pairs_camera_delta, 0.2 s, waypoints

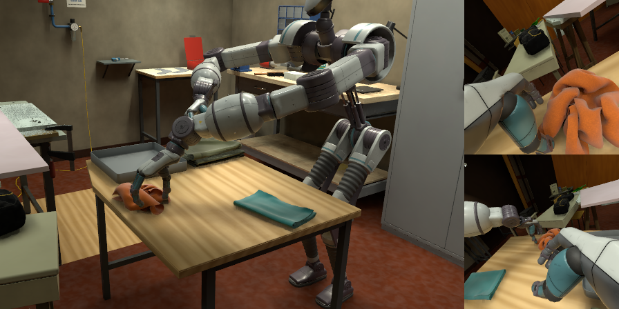R -105 -93 1790, 46 81 -36, -78 17 -61, 40, tips 21 28 153, 30 88 154, 6 88 154. L -268 144 1488, -6 95 29, 81 -13 58, 74, tips 21 -11 153, 30 -106 154, 6 -105 155. Base. Camera 1372, 3 -95 -31

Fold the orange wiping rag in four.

R: position x=+0 y=+0 z=+0 rotation rx=+0.3 ry=-0.1 rz=+0.0 grip=+1 thumb thumb_x=+0 thumb_y=+0 thumb_z=+0 index index_x=+0 index_y=+0 index_z=-1 middle middle_x=+0 middle_y=+0 middle_z=+0 | L: position x=-1 y=+9 z=+4 rotation rx=+0.0 ry=-0.2 rz=+0.0 grip=+1 thumb thumb_x=+0 thumb_y=+0 thumb_z=+0 index index_x=+0 index_y=+0 index_z=+0 middle middle_x=+0 middle_y=+0 middle_z=+0 | base forward=+0 left=+0 turn_left=+0.0
